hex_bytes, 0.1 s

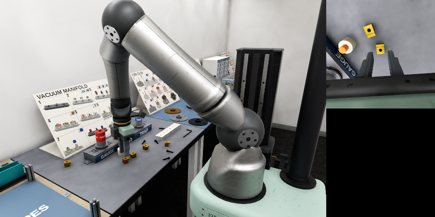R -160 442 786, 0 100 0, 60 0 -80, 28. Base. Camera 494, 0 31 95, 100 1 0

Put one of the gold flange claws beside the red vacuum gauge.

8008018768018017E5BE2800800800
